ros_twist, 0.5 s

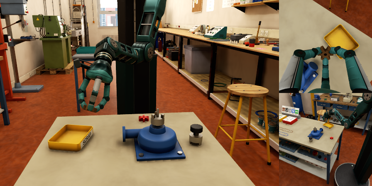R 359 -507 132, 20 -44 -88, -88 32 -36, 23, tips 0 -20 151, 17 10 152, -17 10 152. Base. Camera 1070 -798 403, -79 54 -29, 57 82 0

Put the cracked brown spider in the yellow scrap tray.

twist: {linear: {x: -0.101, y: -0.110, z: -0.103}, angular: {x: -0.20, y: 0.01, z: 0.05}}
gripper: {position: 0.009}
thumb: {thumb_x: 0.000, thumb_y: 0.000, thumb_z: 0.000}
index: {index_x: 0.000, index_y: 0.000, index_z: 0.000}
middle: {middle_x: 0.000, middle_y: 0.000, middle_z: 0.000}
cmd_vel: {linear: {x: 0.000, y: 0.000}, angular: {z: 0.000}}
